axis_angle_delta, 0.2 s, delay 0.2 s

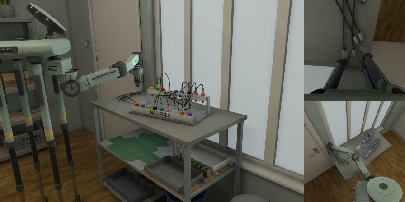R 647 526 869, 0 0 -100, -66 75 0, 24. Base. Camera 689 -1544 1313, 3 96 -27, 100 -4 -4

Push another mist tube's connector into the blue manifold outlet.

position: 0.4 0.3 -0.1; rotation: -0.01 -0.01 1.00 1.9
base: 0.0 0.0 0.0
